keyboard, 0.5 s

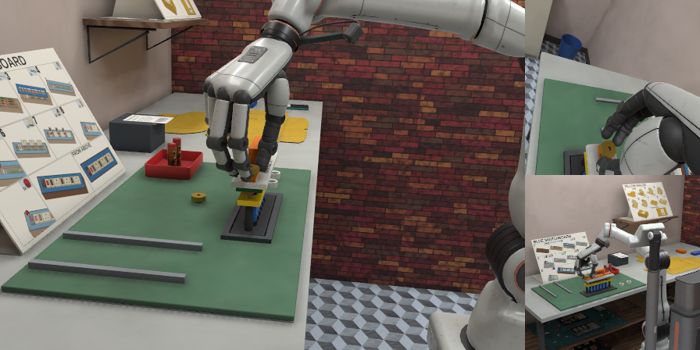R -8 237 801, 0 100 0, -67 0 -75, 28, tips 21 42 176, 34 91 178, 9 91 178, -14 57 94, -31 56 84. Base. Camera 368, 1 30 95, 100 -4 0

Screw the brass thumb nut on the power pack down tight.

> w1 e7 x24 thumb 1 16 -4 index -2 -9 -2 middle 0 -9 -2 ring 0 0 -3 little 1 1 -3
